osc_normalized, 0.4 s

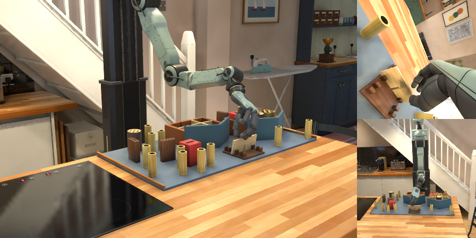R 758 -112 1026, 1 -50 -87, 100 -3 3, 19, tips 20 37 149, 31 75 150, 8 75 150, -13 48 80. Base. Camera 1713 -1405 1494, -69 68 -25, 71 71 0

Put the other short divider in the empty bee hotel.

[0.009, -0.040, -0.131, 0.000, 0.000, 0.000, 0.67, 0.000, 0.000, 0.000, 0.000, 0.000, 0.000, 0.000, 0.000, 0.000, 0.000, 0.000, 0.000, 0.000, 0.000, 0.000]
